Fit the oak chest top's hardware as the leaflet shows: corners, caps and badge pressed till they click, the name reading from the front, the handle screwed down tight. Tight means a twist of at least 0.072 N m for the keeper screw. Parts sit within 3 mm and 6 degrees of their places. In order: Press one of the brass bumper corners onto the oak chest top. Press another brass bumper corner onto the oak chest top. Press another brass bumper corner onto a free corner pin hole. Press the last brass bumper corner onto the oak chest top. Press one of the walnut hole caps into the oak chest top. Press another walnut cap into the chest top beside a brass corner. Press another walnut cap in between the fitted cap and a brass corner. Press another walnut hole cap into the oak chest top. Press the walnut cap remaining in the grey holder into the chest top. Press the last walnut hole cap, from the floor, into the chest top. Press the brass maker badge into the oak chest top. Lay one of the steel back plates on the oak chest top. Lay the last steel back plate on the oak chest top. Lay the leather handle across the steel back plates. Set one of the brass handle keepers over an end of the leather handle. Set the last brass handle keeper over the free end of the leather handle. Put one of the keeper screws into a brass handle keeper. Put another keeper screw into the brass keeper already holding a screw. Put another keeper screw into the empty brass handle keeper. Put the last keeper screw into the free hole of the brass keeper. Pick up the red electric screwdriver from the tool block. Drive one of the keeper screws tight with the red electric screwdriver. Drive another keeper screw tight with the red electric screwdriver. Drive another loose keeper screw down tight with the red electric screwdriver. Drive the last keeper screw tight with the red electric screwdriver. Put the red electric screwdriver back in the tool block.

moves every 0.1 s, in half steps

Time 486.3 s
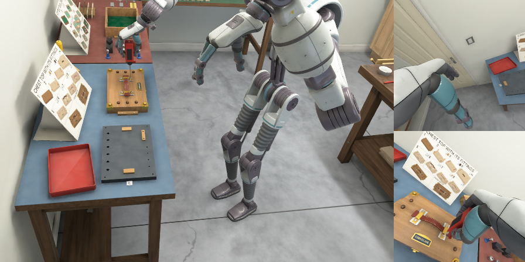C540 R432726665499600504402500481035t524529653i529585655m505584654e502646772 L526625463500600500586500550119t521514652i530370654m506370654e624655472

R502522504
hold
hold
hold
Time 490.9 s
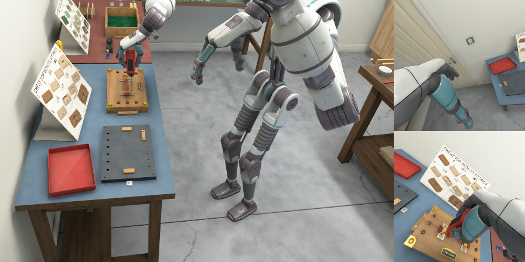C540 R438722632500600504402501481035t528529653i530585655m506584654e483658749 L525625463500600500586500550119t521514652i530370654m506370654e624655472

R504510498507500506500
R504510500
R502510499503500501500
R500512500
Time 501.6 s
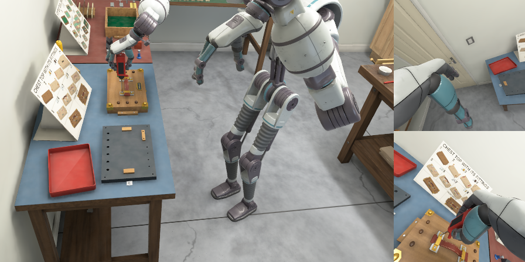C540 R426727630496599510402498481035t524529653i529585655m506585654e479660742 L525625463500600500586500550119t521514652i530370654m506370654e624655472

hold
hold
R500516504502502499500
hold
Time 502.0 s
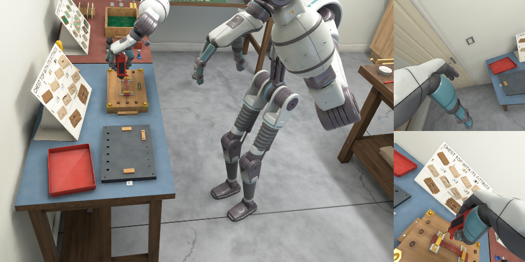C540 R426727629495599510402497480036t516529652i530583654m506587654e479660742 L526625463500600500586500550119t521514652i530370654m506370654e624655472

Rt512539488i500478493m500485495
hold
Rt518540488i499481494m499484495
R500508506501498497500
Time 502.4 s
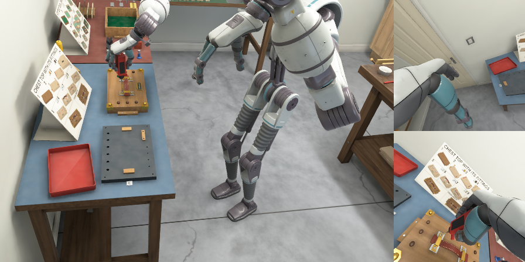C540 R426727629495599510402497479036t513528652i531581654m507587654e479660742 L526625463500600500586500550119t521514652i530370654m506370654e624655472

R500500506501488497500t519540487
R500496506501480497500
R502494506502478499500
R503494503500478500500t516541487i499479493m500486496
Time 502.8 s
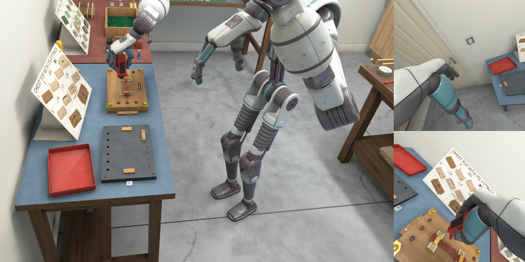C540 R426727630495599510406498466036t519527653i530582654m506586654e481659746 L525625463500600500586500550119t521514652i530370654m506370654e624655472

R503492501500478500500
R503488501500480500500
R502480499500486500500
R498462501t508539486i499475491
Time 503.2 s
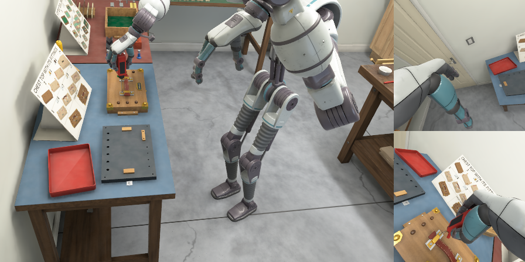C540 R427726631493599509413499451035t526529653i530585655m506585655e483657749 L525625464500600500586500550119t521514652i530370654m506370654e624655472

R492440501t499538487i500475491
R467428514498498501500e501470508
R443454535501492497500e506470515
R418496552501490497500e508486514
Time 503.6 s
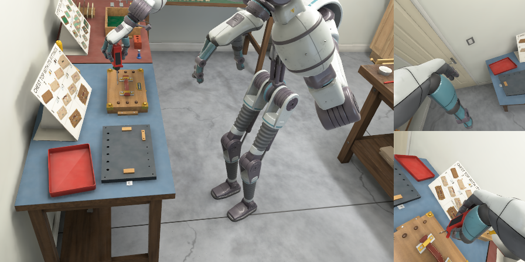C540 R421715632492599508415498448035t527529654i530585655m505584654e484652751 L526624463500600500586500550119t521514652i530370654m506370654e624655472

R399502553500488500500e507492512
R394506557500488500500e502494506
R398504556500488500500
R401498554500488500500t501538487
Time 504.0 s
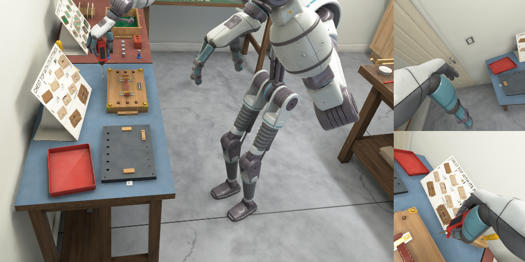C540 R398716645493599508420499439035t526529654i530585655m505585655e484651752 L524625463500600500586500550119t521514652i530370654m506370654e624655472

R405496553500488500500
R403500554501488502500
R401502554499486503500
R399502555498486501500e478504468
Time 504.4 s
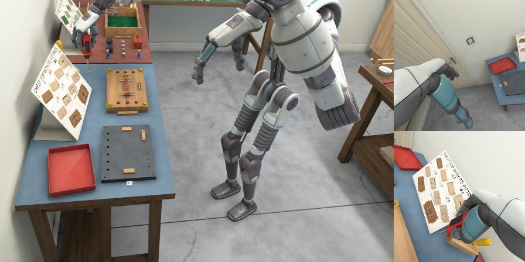C540 R380715655492599507426499433035t526529654i530585655m505585655e481652748 L525625463500600500586500550119t521514652i530370654m506370654e624655472

R399500553500488500500e473504457
R405500548501490502500e470508450
R413504545501490502500e472514444
R431508537t502538487e475512450
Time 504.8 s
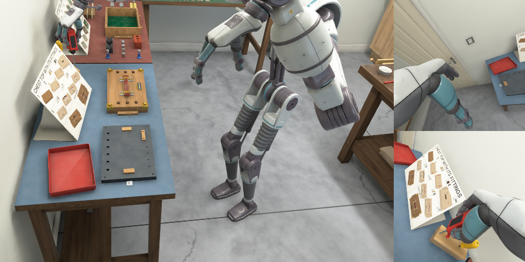C540 R356716667492600506433499426035t526529654i530585655m505585655e475654737 L525625463500600500586500550119t521514652i530370654m506370654e624655472

R454512526
R477510512
R492502506502500504500
hold
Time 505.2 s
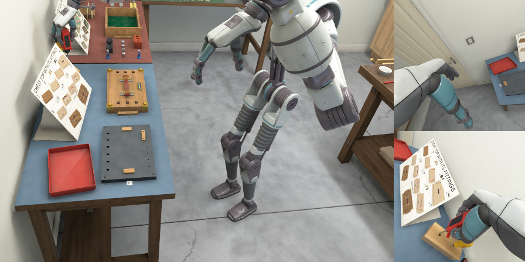C540 R350718671492600506433499425035t527529654i530585655m505584655e472655732 L525625463500600500586500550119t521514652i530370654m506370654e624655472

hold
hold
R501502497503500503500
R501508497507500506500t503538487
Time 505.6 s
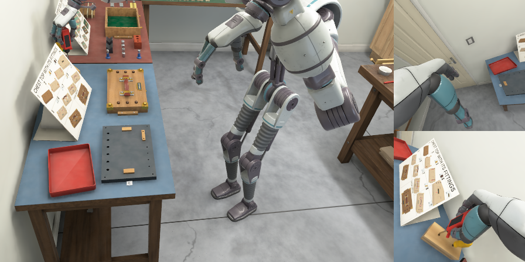C540 R350718671490599507434498425035t527529654i530585655m505584655e473655732 L525625463500600500586500550119t521514652i530370654m506370654e624655472

R504510498507500506500
R503508501
R503508501
R501510502
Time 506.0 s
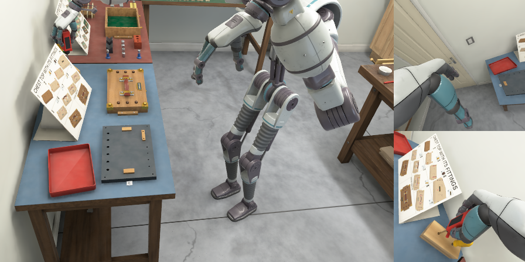C540 R350721671488599510434499425035t528529654i530585655m505584654e473656733 L525625463500600500586500550119t521514652i530370654m506370654e624655472

R500510500
R500508500
R501506497
hold
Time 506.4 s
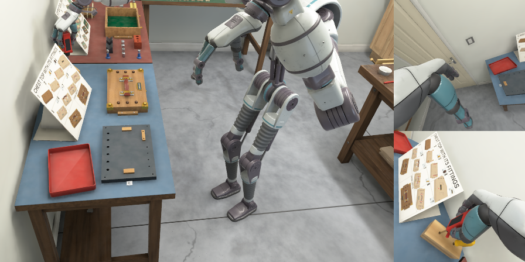C540 R350723671488599510434499425035t528529654i530585655m505584654e473657733 L525625463500600500586500550119t521514652i530370654m506370654e624655472

hold
hold
hold
hold
R500510500
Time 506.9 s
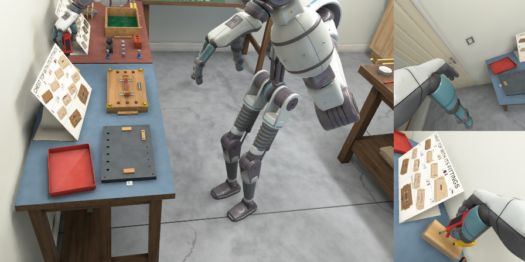C540 R350723671488599510434499425035t528529654i530585655m505584654e473657733 L525625463500600500586500550119t521514652i530370654m506370654e624655472

R500526500
R502540499
R502542499
R501538502
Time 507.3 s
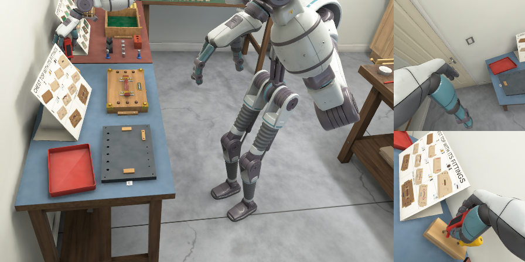C540 R350732671488599510434499425035t528529654i530585655m505584654e473660731 L525625463500600500586500550119t521514652i530370654m506370654e624655472

R500528500
R502520499
R502514499
R501506502
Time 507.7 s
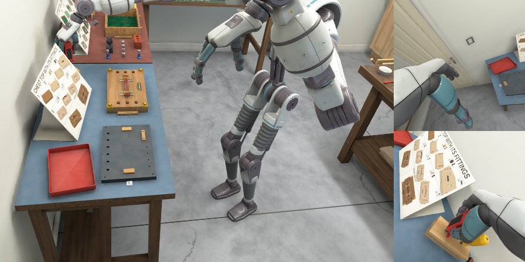C540 R350736671488599510434499425035t528529654i530585655m505584654e473663730 L525625463500600500586500550119t521514652i530370654m506370654e624655472

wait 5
R500496500
hold
hold
hold
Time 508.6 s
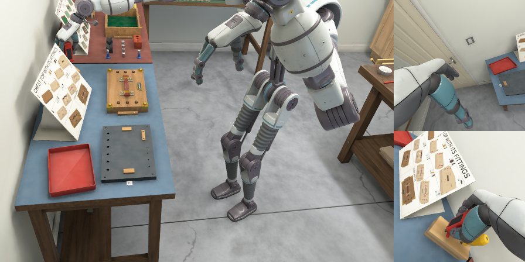C540 R350736671488599510434499425035t528529654i530585655m505584654e473663730 L525625463500600500586500550119t521514652i530370654m506370654e624655472

R500498500t501520495i499487497m500494498
Rt500499500i500499500m500499500
Ri500501500m500501500
hold
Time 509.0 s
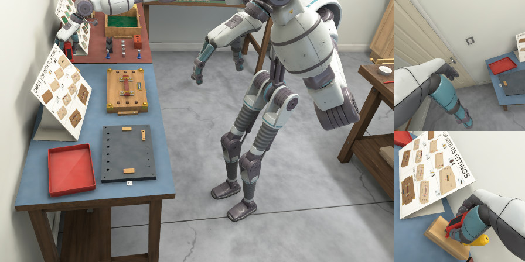C540 R350736671488599510434499425039t528526654i530586655m505584655e473663730 L525625463500600500586500550119t521514652i530370654m506370654e624655472

Rt500501500i500501500m500502500
Rt500500499i500501500
Rt499496500i500504500m500505500
Rt496493499i500508499m500508499
Rt495492500i500510500m500510500
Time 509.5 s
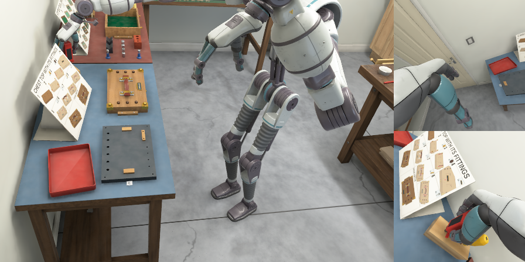C540 R350736671487599510434499425050t526522653i530593655m505592654e473663730 L525625463500600500586500550119t521514652i530370654m506370654e624655472

Rt495495500i500507500
Ri500503500
Rt498500500
hold
hold
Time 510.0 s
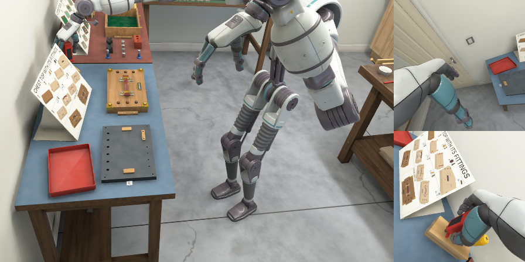C540 R350736671488599510434499425058t522518653i530597655m505597655e473663730 L525625463500600500586500550119t521514652i530370654m506370654e624655472

R500492500e499490503
R500478500e500484504
R500456500e499478509
R500434500
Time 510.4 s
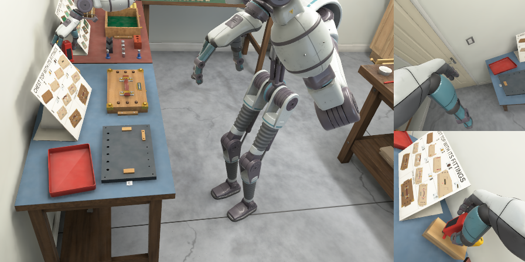C540 R350730671487599510434499425058t522519653i530597655m505597655e473660731 L525625463500600500586500550119t521514652i530370654m506370654e624655472

R503416501
R502402499
R523414503
R557444511
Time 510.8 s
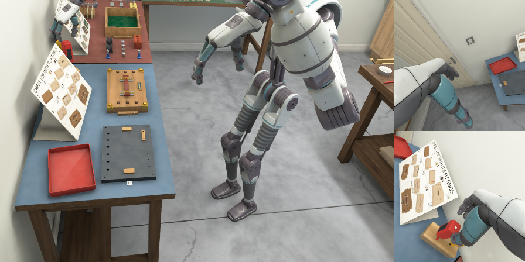C540 R353712671487599510434499425058t522519653i530598655m505597655e474653736 L525625463500600500586500550119t521514652i530370654m506370654e624655472

R585472517e546472585
R597486520
R597494520
R589500517
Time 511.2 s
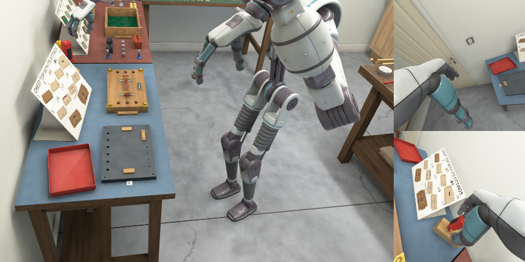C540 R371709675487599510433499425058t522519653i530598655m505597655e485648754 L525625464500600500586500550119t521514652i530370654m506370654e624655472

R569500510
R548500506
R528502504
hold
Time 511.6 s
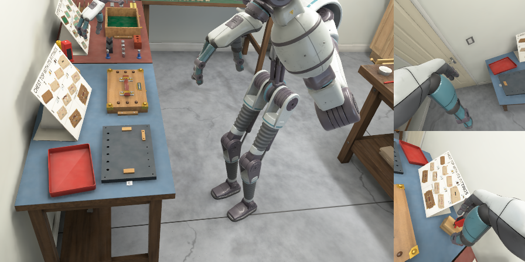C540 R382709677487599510434499425058t522519653i530598655m505597655e492646762 L525625463500600500586500550119t521514652i530370654m506370654e624655472

hold
hold
hold
hold
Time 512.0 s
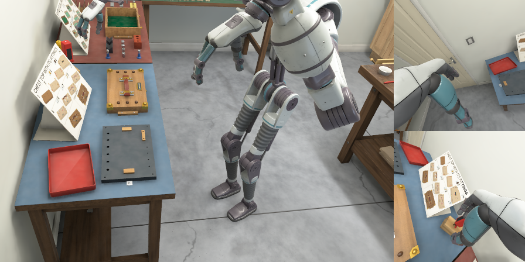C540 R382709677488599510434499425058t522519653i530598655m505597655e492646762 L525625463500600500586500550119t521514652i530370654m506370654e624655472

hold
hold
hold
hold
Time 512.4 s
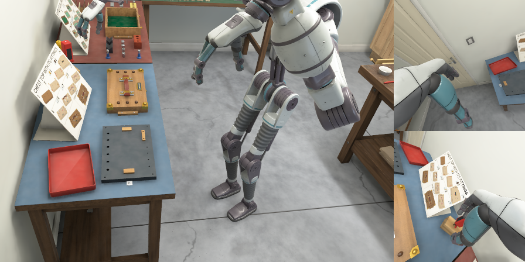C540 R382709677488599510434499425058t522519653i530598655m505597655e492646762 L525625463500600500586500550119t521514652i530370654m506370654e624655472

hold
hold
hold
hold
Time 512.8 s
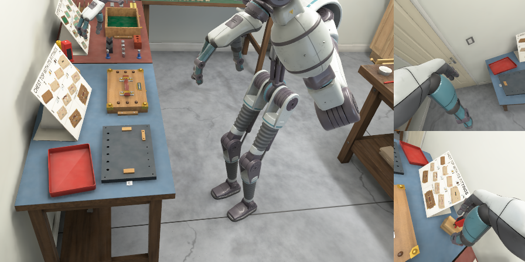C540 R382709677488599510434499425058t522519653i530598655m505597655e492646762 L525625463500600500586500550119t521514652i530370654m506370654e624655472

done
